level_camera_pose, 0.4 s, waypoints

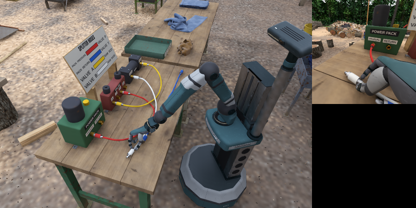R -124 1028 746, -20 81 -55, -94 0 33, 7, tips 15 31 124, 15 62 126, 6 43 74. Base. Camera 1872, 0 68 73, 100 0 0
R469757436480581445406500533007t500500500i500500500m500500500 B500500500

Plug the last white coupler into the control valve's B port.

R469759436480581445406500533000t500507498i501491498
